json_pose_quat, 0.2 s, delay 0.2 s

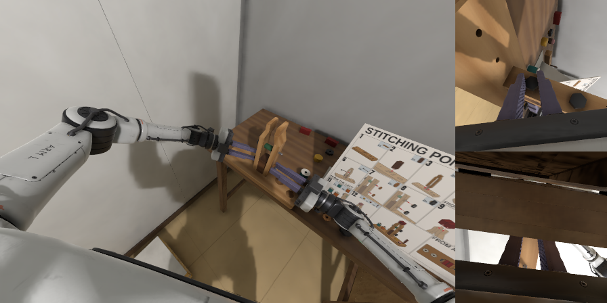R 540 -64 81, 49 87 3, -87 49 0, 24. L 591 27 82, 20 -91 -36, 44 -24 87, 22. Base. Head 15 47. Camera 147 21 561, 66 18 -73, 26 -97 0
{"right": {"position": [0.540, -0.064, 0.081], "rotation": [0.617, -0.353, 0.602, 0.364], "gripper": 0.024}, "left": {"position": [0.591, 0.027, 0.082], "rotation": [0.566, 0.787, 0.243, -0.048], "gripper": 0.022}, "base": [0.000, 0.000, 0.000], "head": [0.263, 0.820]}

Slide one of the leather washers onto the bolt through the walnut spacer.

{"right": {"gripper": 0.040}, "left": {"gripper": 0.037}, "head": [0.262, 0.820]}
